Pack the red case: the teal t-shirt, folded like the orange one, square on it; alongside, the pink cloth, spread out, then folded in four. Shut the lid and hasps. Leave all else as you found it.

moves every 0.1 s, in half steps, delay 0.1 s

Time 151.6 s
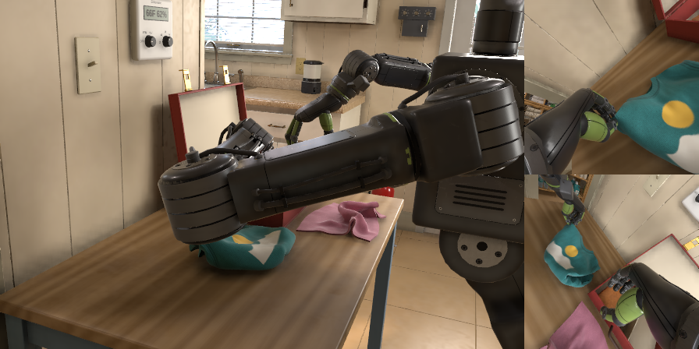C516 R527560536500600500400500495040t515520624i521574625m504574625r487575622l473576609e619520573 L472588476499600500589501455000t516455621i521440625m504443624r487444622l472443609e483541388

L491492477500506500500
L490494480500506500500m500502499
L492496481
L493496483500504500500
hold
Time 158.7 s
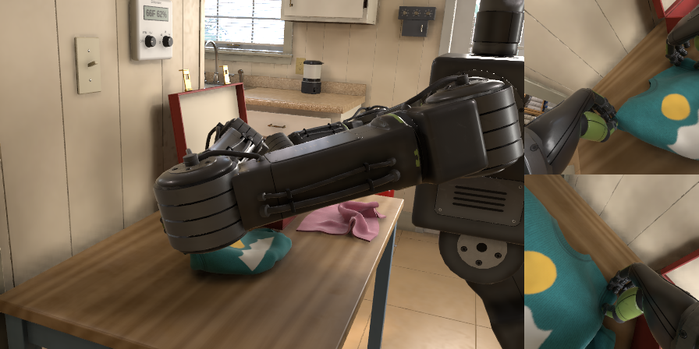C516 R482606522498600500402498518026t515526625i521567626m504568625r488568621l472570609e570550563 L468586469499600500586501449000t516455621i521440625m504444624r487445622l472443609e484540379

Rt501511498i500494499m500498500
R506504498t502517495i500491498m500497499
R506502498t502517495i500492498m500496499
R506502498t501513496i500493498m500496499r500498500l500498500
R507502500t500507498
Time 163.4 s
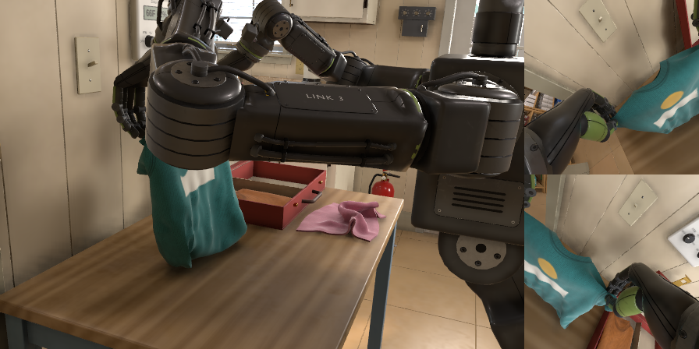C516 R475536515501600500403501525001t516543622i521558625m505559624r488555621l473557609e550518558 L452534459500600499586500450000t516455621i521440625m504444624r487445622l472443609e482514376

R475450506 L477452502501500502500
R475454506 L478456504
R477456506 L479456505
R477460506 L479460505
R479464508 L482464506
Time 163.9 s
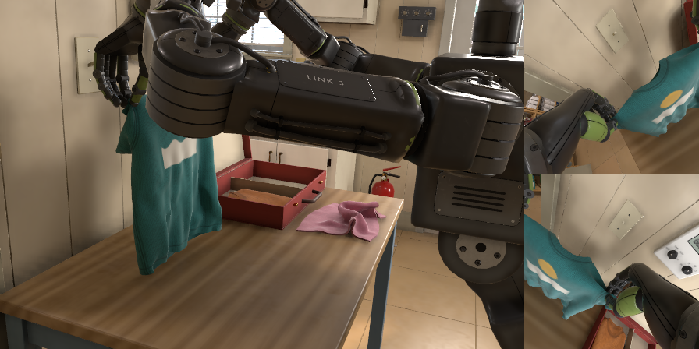C516 R468523516501600500403501525001t516543622i521558625m505559624r488555621l473557609e545510553 L445522460500600500586500450000t516455621i521440625m504444624r487445622l472443609e482507380

R482468506 L484466505
R485472506 L486470505
R488476504 L490474503
R494484502 L494486502
L500494500i499510497
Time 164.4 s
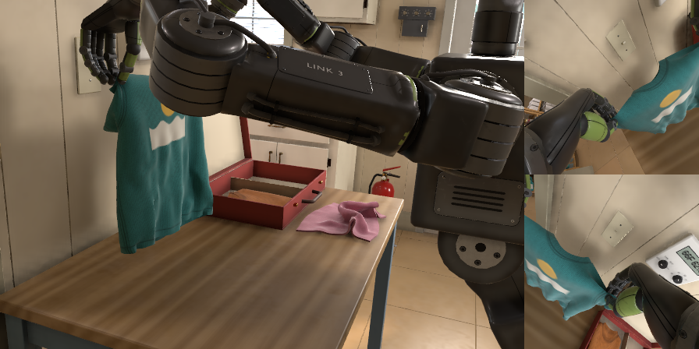C516 R462515518501600500403501525001t516543622i521558625m505559624r488555621l473557609e542505548 L440514461500600500586500449000t516455621i521440625m504444624r487445622l472443609e482502385

hold
hold
Lt501491497
hold
L503498500
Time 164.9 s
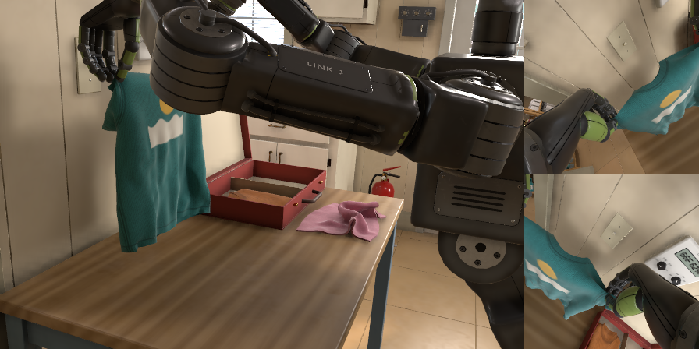C516 R462514518501600500403501525001t516543622i521558625m505559624r488555621l473557609e542504548 L439513462500600500586500450000t516455621i521440625m504444624r487445622l472443609e482502385

R504500502 L504500502t501491496i499511496r500501500l500501500
hold
hold
hold
hold
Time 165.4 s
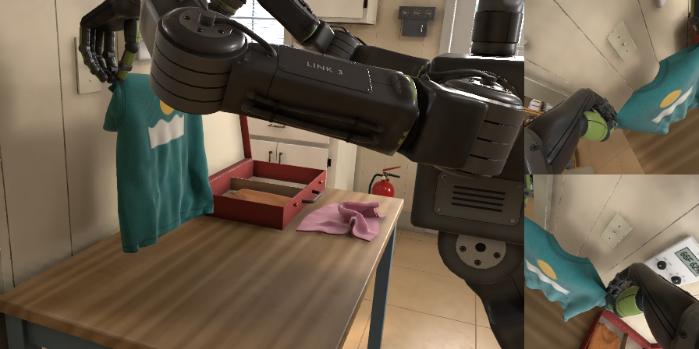C516 R462515518501600500403501525001t516543622i521558625m505559624r488555621l473557609e542505548 L440514462500600500586500450000t516454621i521440625m504444624r487446622l472444609e482502385

hold
hold
hold
hold
R488496504 L488496504
R473494510 L473498510
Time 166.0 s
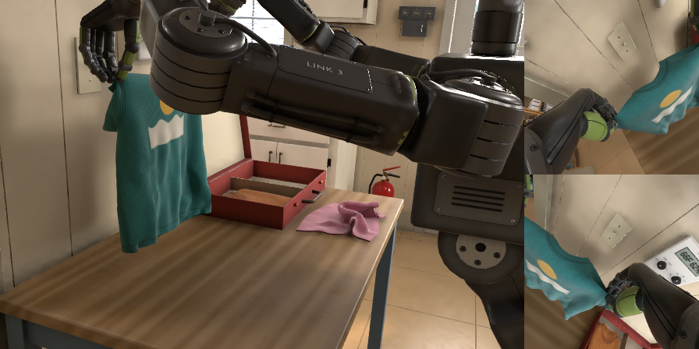C516 R462515518501600500403501525001t516543622i521558625m505559624r488555621l473557609e542505548 L439513462500600500586500450000t516454621i521440625m504444624r487446622l472444609e482502385

R465494513 L465500513
R468496513500500503500 L465500513
R469496512 L469498512
R472498513 L471500511
R475514510501500502500 L475514510
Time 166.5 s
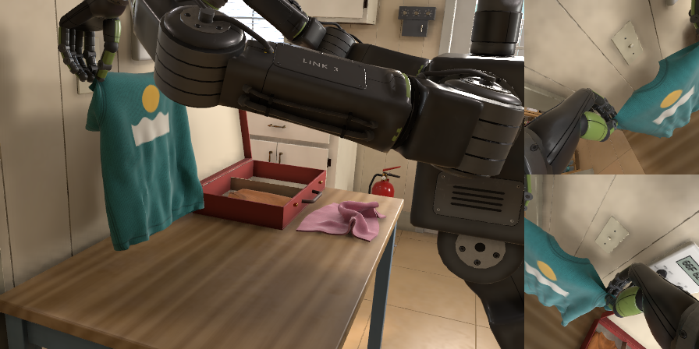C516 R452514522501600499403501524001t516543622i521558625m505559624r488555621l473557609e538503543 L429514466500600500586500449000t516454621i521440625m504444624r487446622l472444609e482502392

R481530508 L481530508502498499500
R500538503 L498536501
R520536493e515524524 L517536493501500502500
R537534486 L533534488e497522462
R544532483 L543534484
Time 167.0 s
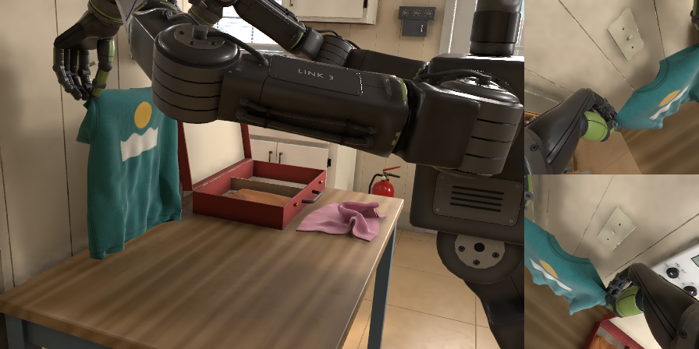C516 R451523522500600500403500524001t516543622i521558625m505559624r488555621l473557609e538507544 L428523466500600500587500450000t516454621i521440625m504444624r487446622l472444609e481506392

R543534484 L544532483
R540534483 L540534483
R538534485 L538534485
R539534486 L541534485
R541534485 L543534484
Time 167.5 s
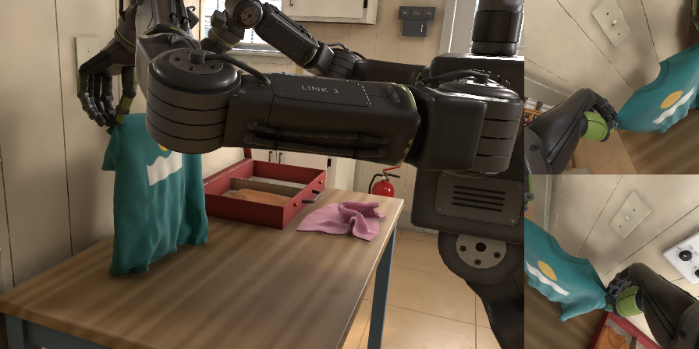C516 R462533518500600500403500525001t516543622i521558625m505559624r488555621l473557609e544514552 L439533462500600501587501450000t516454621i521440625m504444624r487446622l472444609e481512381

R542532482 L543532484499500498500
R541532485 L541532485
R539532486 L539532486
R538532485 L538532485
R537532486 L537530486
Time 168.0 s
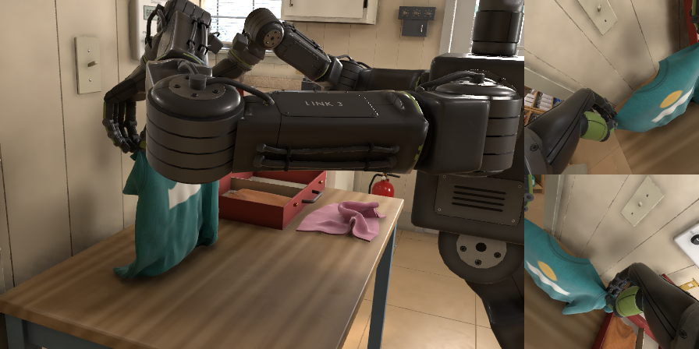C516 R472542513500600500403500525001t516543622i521558625m505559624r488555621l473557609e549521557 L450542458500600500587500450000t516454621i521440625m504444624r487446622l472444609e483518373

R537528486 L537530486
R537528486 L537528486e508506480
R532526487 L535528487e508506480
R531526488 L532526489
R531526488 L530524491
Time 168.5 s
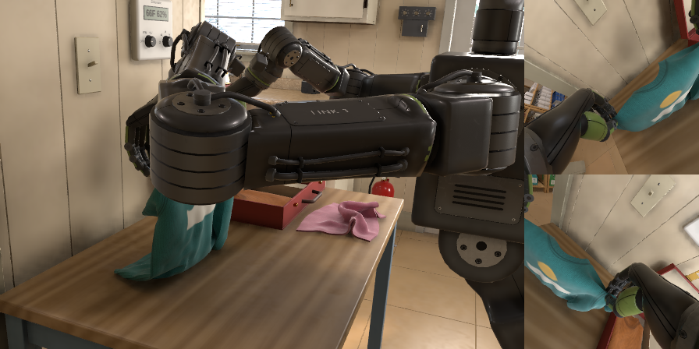C516 R481551510500600500403500525001t516543622i520558625m505559624r488555621l473557609e553526560 L459551454500600500587500450000t516454621i521440625m504444624r487446622l472444609e485521367

R529522489e510506507 L529520489
R526520491 L526520488
R524516492 L523518491
R515510494 L514508495
L506502498
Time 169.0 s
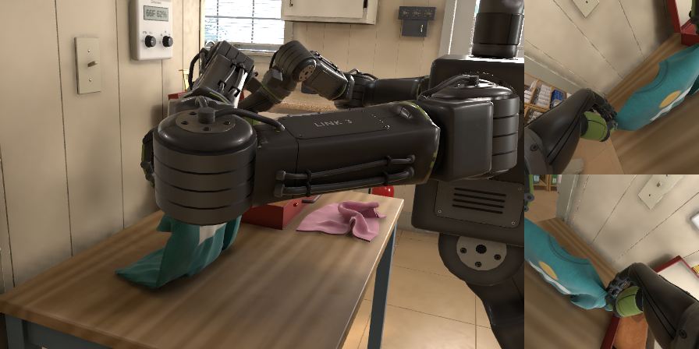C516 R488557507500600500403500525001t516543622i520558625m505559624r488555621l473557609e556529562 L465557451500600500587500450000t516454621i521440625m504444624r487446622l472444609e486525363

L503498500
hold
L503498500
R503496500
hold
R500498503 L501498502 B499500500
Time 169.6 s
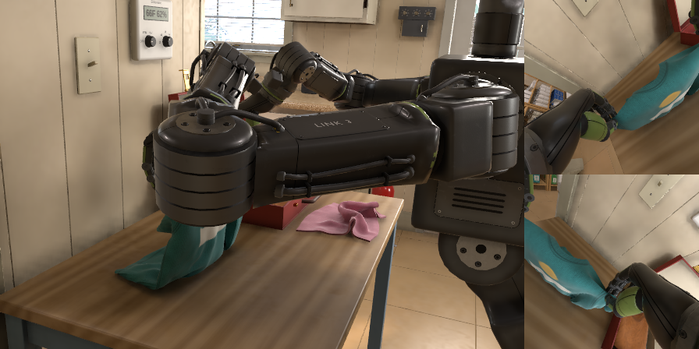C516 R488557507500600500403500525001t516543622i520558625m505559624r488555621l473557609e556529562 L465557451500600500587500450000t516454621i521440625m504444624r487446622l472444609e486525363

R496498505 L497498502 B497501500
R495498506 L494498505 B495501500
R494496505 L494496505 B494501500
R492498506 L490496507 B493501500
R487498509 L487498509 B492502500
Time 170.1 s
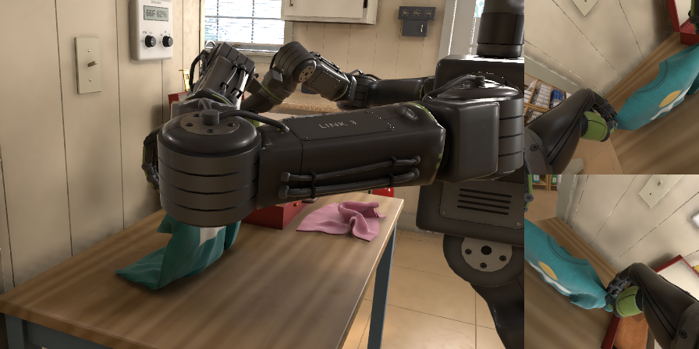C516 R488557507500600500403500525001t516543622i520558625m505559624r488555621l473557609e558529561 L465557451500600500587500450000t516454621i521440625m504444624r487446622l472444609e488525363

R484498512 L485498511 B490502500
R484498512 L484498512 B489502500
R484498512 L482498513 B488503500
R481498514 L481498514 B487503500
R478498514 L478498514 B486503500
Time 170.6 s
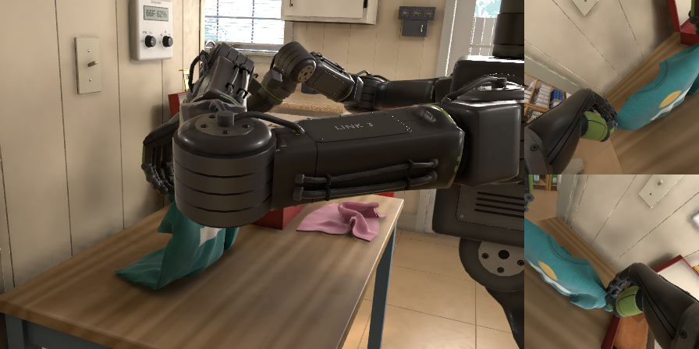C516 R488557507500600500403500525001t516543622i520558625m505559624r488555621l473557609e562529557 L465557451501600500587500450000t516454621i521440625m504444624r487446622l472444609e491525363

R477498516 L476498515 B485503500
R476496518 L477496516 B485503500
R476496518 L476496518e494496519 B484503500
R476498518 L475498516e494494519 B484503500
R476500518 L475498516 B484503499
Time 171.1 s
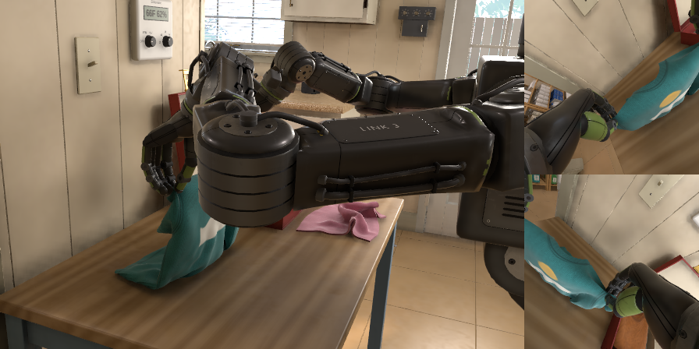C516 R487557507500600500403500525001t516543622i520558625m505559624r488555621l473557609e568529551 L465557451501600500587499450000t516454621i521440625m504444624r487446622l472444609e496525364

R476500518 L476498518 B484504499
R476496518 L476496518 B484504500
R476496515 L476498515 B485503500
R476496515 L476498515 B485503500
R477498516 L477498516 B485503500
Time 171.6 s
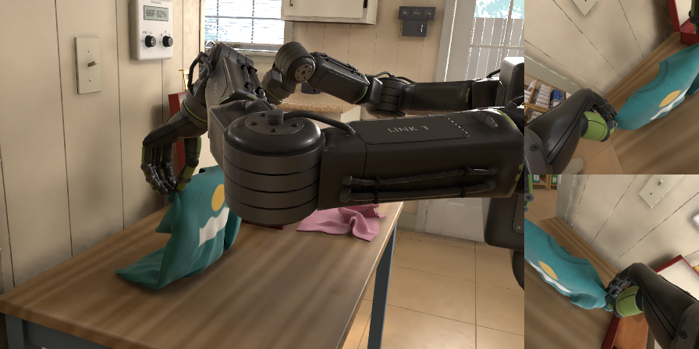C516 R487557507500600500403500525001t516543622i520558625m505559624r488555621l473557609e573529545 L465557451501600500586499450000t516454621i521440625m504444624r487446622l472444609e502525365

R480498517 L479496515 B486503500
R482496513 L482496513 B487503500
R482498513 L484498512 B488502500
R484498512 L483498510 B489502500
R487498512 L485498511 B491502500
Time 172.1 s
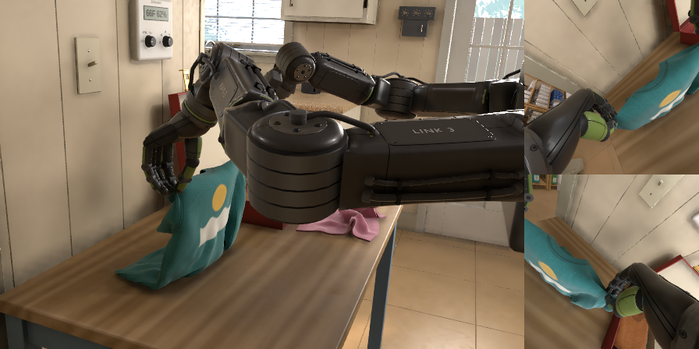C516 R488557507500600500403500525001t516543622i520558625m505559624r488555621l473557609e577528539 L465557451501600500587499450000t516454621i521440625m504444624r487446622l472444609e508524366

R489498508 L489498508 B492502500
R489498505 L489498505 B493501500
R494498505 L494496505 B495501500
R496496505 L498496504 B496501500
L497498502
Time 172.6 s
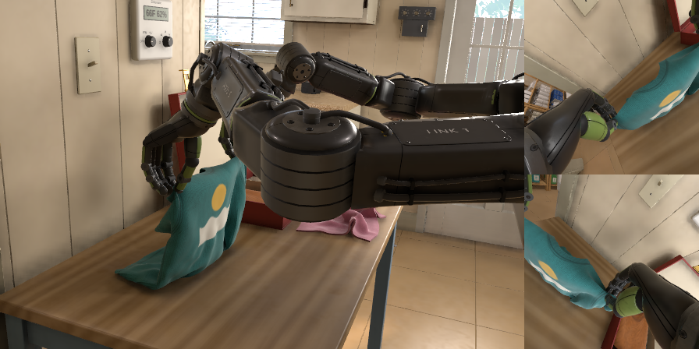C516 R488557507500600500403500525001t516543622i520558625m505559624r488555621l473557609e579528535 L465557451501600500587500450000t516454621i521440625m504444624r487446622l472444609e511524367

R500498500
hold
hold
hold
hold
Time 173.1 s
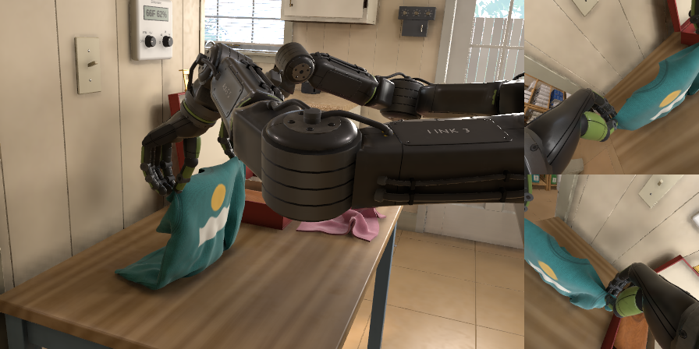C516 R487557507500600500403500525001t516543622i520558625m505559624r488555621l473557609e579528535 L465557451501600500587500450000t516454621i521440625m504444624r487446622l472444609e511524367

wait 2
R502498499
R503500498 L504500499
R514506495 L514508495501500502500
R524514492501500502500 L523514491
R529518489501500504500 L529518489501500502500
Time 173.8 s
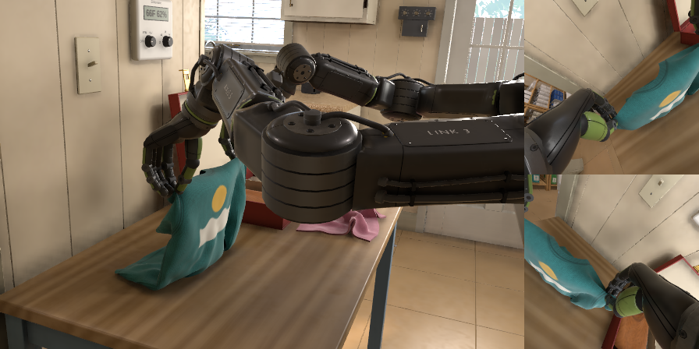C516 R488558507500600500403500525001t516543622i520558625m505559624r488555621l473557609e580528535 L466558451500600500587500450000t516454621i521440625m504444624r487446622l472444609e511525366

R532520487 L531520488501500502500
R533524488501500502500 L532524487501500502500
R535524487501500502500 L534526485501500504500
R537526486501500502500 L535528484
R537526486501500504500 L535526484502500503500
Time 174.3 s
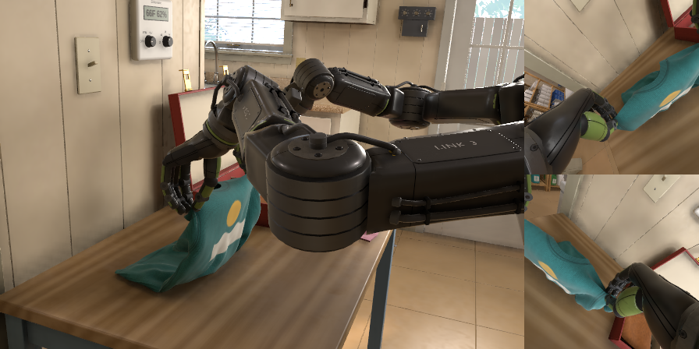C516 R496564504497600501403497525001t516543622i520558625m505559624r488555621l473557609e586533539 L474564448497600501587503450000t516454621i521440625m504444624r487446622l472444609e513529360

R538528485 L538528485502500503500
R538530485501500504500 L538530485502500503500
R540530483502498506500 L541532485502502503500
R540532483502498506500 L541532485504502505500
R542532482501500504500e524514510 L540532483504500505500e511516477
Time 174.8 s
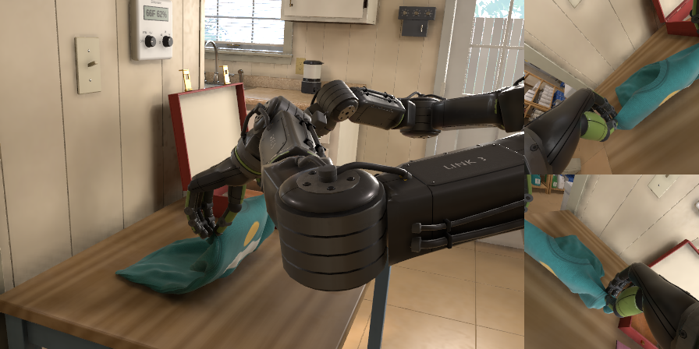C516 R506573500492600502403492524001t516543622i520558625m505559624r488555621l473557609e593539542 L484573444494600504586507450000t516454621i521440625m504444624r487446622l472444609e515535352

R542534482501500504500 L542532482502500506500e511514477
R540532483502500506500 L542534482502500506500
R540532483502500506500 L540532483504500505500
R541534485502500506500 L540534483504500505500
R540534483502500506500 L541534485502500506500
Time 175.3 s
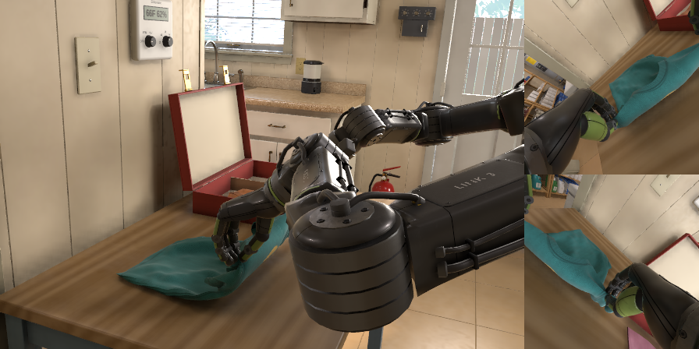C516 R517582495487599503404486524001t516543622i520558625m505559624r488555621l473557609e601544544 L494582439489599507586513450000t516454621i521440625m504444624r487446622l472444609e519540346

R540532483503500508500 L541532485503500508500
R540530483501500509500 L541530485505500506500
R537528483500500507500 L539528486505500506500
R536528481502500506500 L538528487504500505500
R534526483502500506500 L536526489502500506500e511518492
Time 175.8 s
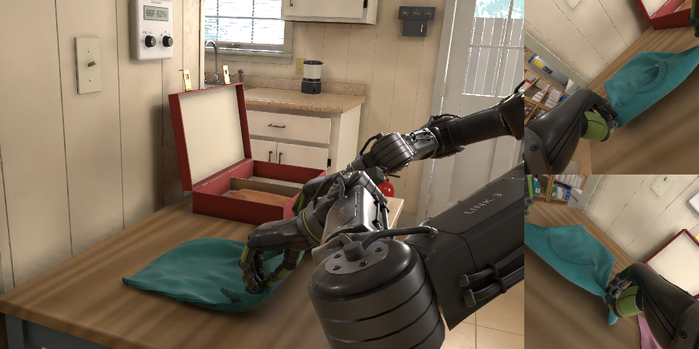C516 R527591491480598505405479524001t516543622i520558625m505559624r488555621l473557609e608551544 L504591436482598511585521451000t516454621i521440625m504444624r487446622l472444609e523547341

R533524484502500506500 L535524490502500506500e511518492
R531522485501500504500 L535520490504500505500e513518493
R529518482501500504500 L533518491502500503500
R527516483501500504500 L530516493502500503500
R523512484e505508496 L526514496
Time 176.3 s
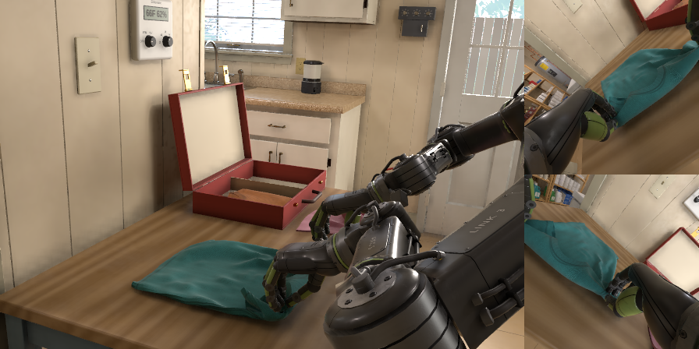C516 R535598487475597506406474524001t516543622i520558625m505560624r488555621l473557609e613557543 L513598433478597513584526452000t516454621i521440625m504444624r487446622l472444609e527552339

R511506492501500502500 L516506498501500502500
R503500498
hold
L502498499
hold
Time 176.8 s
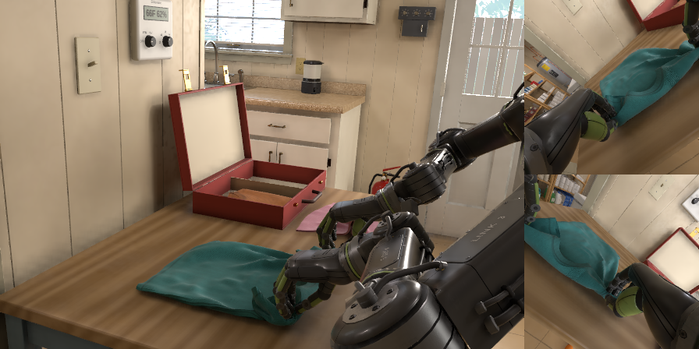C516 R538600485473596507407472524001t516543622i520558625m505560624r488555621l473557609e614558542 L516600432476596514583527452000t516454621i521440625m504444624r487446622l472444609e528555339

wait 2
R503496500 L503498498
R504496499i500491497 L506496498t501493497i500510497
R506496498t500505498i500493498m500498500r500502500l500501500 L506496498t500497499i500508498m500500501r500498500l500498500
R506496495t499495502i500500499m499502501r500506500l499506500 L506496498t499508502i500501499m500496501r500493500l500493500
R506496495t499488503i500504500m499503501r500509500l500507500 L506496498t499514503i500497500m500493502r500491500
R505496496t499486503i500508501m500506501r500509500l500508500 L506496498t499515503i500495500m500493501r500492500l500493500
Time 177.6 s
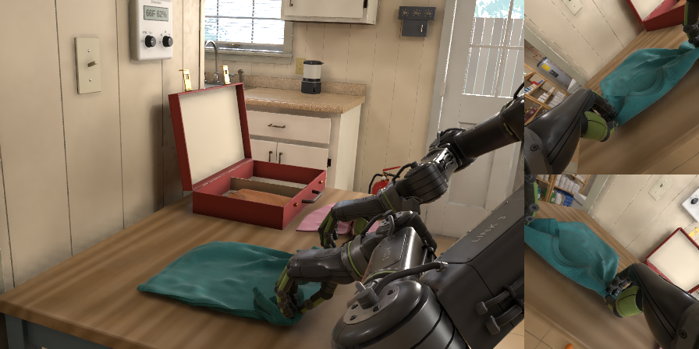C516 R539600484473596507407472524002t516542622i521558625m504560624r488557621l473559609e614558542 L517600432476596514583527452000t516456622i521441625m504443624r487444621l472442609e528555339

R506496498t499488501i500508501m500505501r500507500l500507500 L506496498t500512501i500493500m500493500r500493500l500492500
R506496498t500493500m500504500l500505500 L506496498i500496500r500495500
R506496498t500495500i500504500m500504500r500505500l500506500 L506496498t500506500i500495500m500495500r500494500l500493500
R506496498l500504500 L505496496l500496500
R504496499t500498500
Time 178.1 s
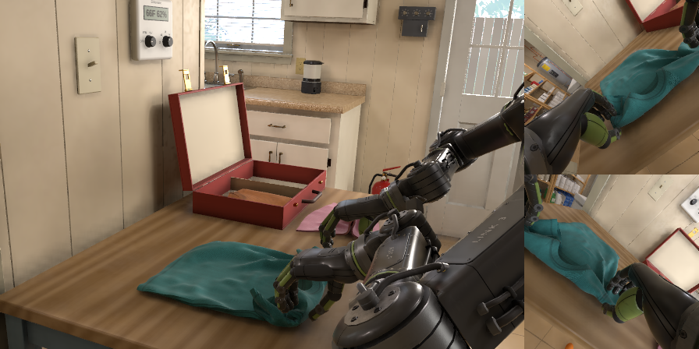C516 R540599484473596507407472524026t515526624i521567626m504567625r488568621l472569609e614558542 L518599432476596514583527452025t515473624i521433625m504433625r487433621l472431609e529555339

Rm500501500 Lm500499500
L503498500
hold
hold
R502484499499500496500 L502482499498502497500
R499468498498500494500 L500468500495502494500
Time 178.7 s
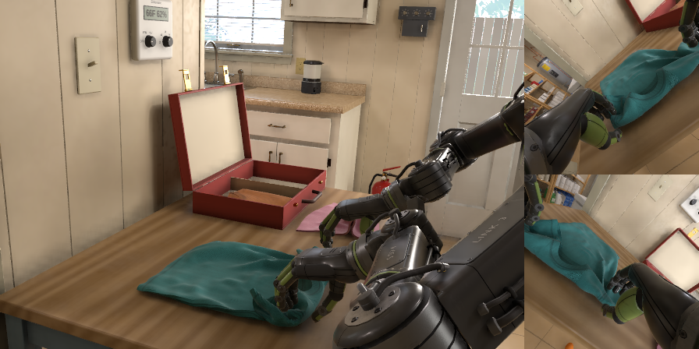C516 R540599484474596507407473524030t515525624i521569626m504569625r488570621l472572609e614558543 L519599431477596514583527452030t515476624i521431625m504431625r487430622l472428609e529555339

R497460500497500492500 L497458502494500492500
R497458500496500488500 L498456504494500492500
R496460501496500488500 L495458504496498491500e481472514
R490464503497502490500r500499500l500499500 L488462504496498491500t500499500r500501500
R475466510499504491500 L473466510495496494500
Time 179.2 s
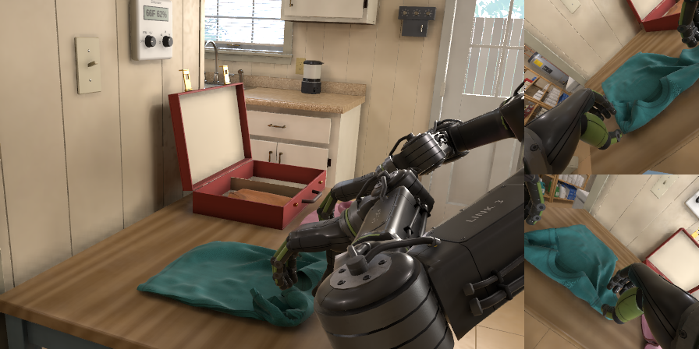C516 R539588484483598504405483525030t515524624i521569626m504569625r488570621l472572609e609553544 L518588432485598509585518451030t515476624i521431625m504431625r487430622l472428609e524549341

R462468515500504493500t500501500i500499500m500499500 L456470514495496494500t500498500l500501500
R446472521498506494500e466474497 L441472521497496492500t500499500i500501500m500501500
R436474527498506494500t500502500i500498500r500499500 L428474523498494494500i499500500m500501500r500501500
R431478528498504494500t500501500i500499500 L423478523496494495500i500501500
R431484528498504494500 L424484525496496495500e482480530
